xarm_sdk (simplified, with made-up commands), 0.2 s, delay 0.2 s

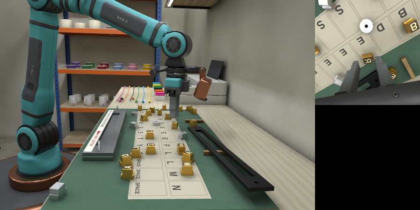R 685 -101 65, 0 0 -100, 9 100 0, 32. Camera 777 -855 263, -19 96 -22, 98 20 3
arm.set_servo_cartesian([684.9, -101.1, 65.0, -179.8, 0.0, 174.7])
arm.set_gripper_position(248)

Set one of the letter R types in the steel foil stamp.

arm.set_servo_cartesian([686.6, -101.7, 35.4, -179.9, -0.1, 174.7])
